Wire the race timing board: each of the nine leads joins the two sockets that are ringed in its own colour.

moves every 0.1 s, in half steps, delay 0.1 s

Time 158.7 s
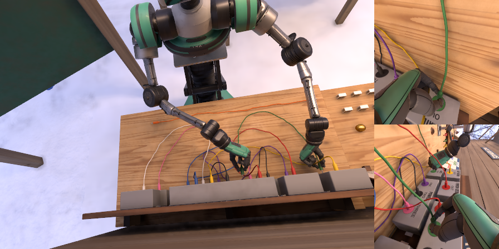C567 R516718278508562422600496507003t515534624i516558626m507545563r490543556l478541551e423700363 L603749285557541428565425508002t515465624i516441625m507455563r490457557l478458551e583696399

R503498490500492500500 L501496487504502500500
R501498491 L502498489
R500500493 L501498491
R500498496 L500500493
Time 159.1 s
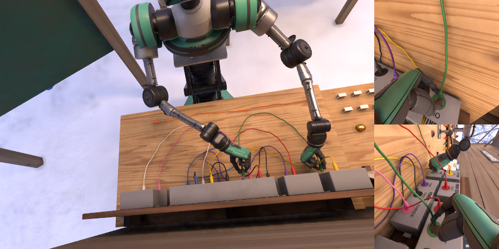C567 R516718276511562423599496511003t515534624i516558626m507545563r490543557l479542551e423698362 L604749282556543429565424506002t515465624i516441625m507455563r490457557l478458551e582695396

R500498496 L501498494
R500498493 Lt500491498i501508498m500500501
R501500491 Lt501490497i502510497
R501500491 Lt501488496i502512496r500500499
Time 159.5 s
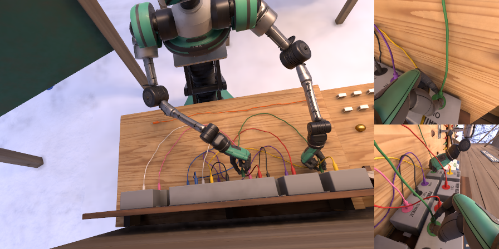C567 R516718275511562423599496511003t515534624i516558626m507545563r490543557l479542551e423698362 L604749282556543429565424506002t515465624i516441625m507455563r490457557l478458551e581695395

R501500494 Lt501487495i502514495m500499500
Lt501485495i502516494
Rt500508498i502490497 Lt501484494i503517493
Rt500510497i502489496 Li503517494
